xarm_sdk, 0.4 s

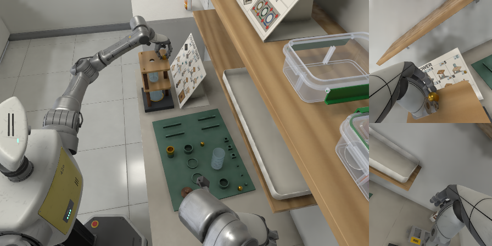R 658 -169 529, 0 0 -100, 100 0 0, 104, tips 9 -10 133, 25 112 135, 7 113 135, -11 113 131. L 412 824 332, 1 2 -100, -89 -45 -2, 18, tips 16 -33 134, 26 -68 135, 7 -67 135, -11 -46 60. Base. Camera 510 -342 1200, 1 62 -78, 100 -1 0
right.set_servo_cartesian([657.6, -169.3, 528.9, -179.9, 0.1, 90.0])
right.set_gripper_position(850)
right.move_thumb(8.8, -9.9, 133.1)
right.move_index(24.9, 112.2, 134.9)
right.move_middle(6.5, 112.7, 135.3)
right.move_ring(-11.4, 113.1, 131.3)
left.set_servo_cartesian([411.9, 823.9, 332.5, -178.7, 0.6, -63.3])
left.set_gripper_position(149)
left.move_thumb(15.7, -32.7, 133.7)
left.move_index(26.0, -67.5, 135.4)
left.move_middle(6.6, -66.6, 134.7)
left.move_ring(-10.8, -46.4, 60.0)
base.move(0.0, 0.0, 0.0)

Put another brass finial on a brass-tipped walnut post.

right.set_servo_cartesian([657.3, -169.6, 529.0, -179.8, 0.0, 90.0])
left.set_servo_cartesian([422.5, 803.5, 361.7, -178.7, 0.7, -63.3])
left.set_gripper_position(364)
left.move_thumb(13.4, -20.2, 133.8)
left.move_index(25.9, -81.3, 135.3)
left.move_middle(6.6, -80.7, 134.7)
left.move_ring(-10.8, -44.7, 68.0)
base.move(-0.1, 0.2, 0.0)
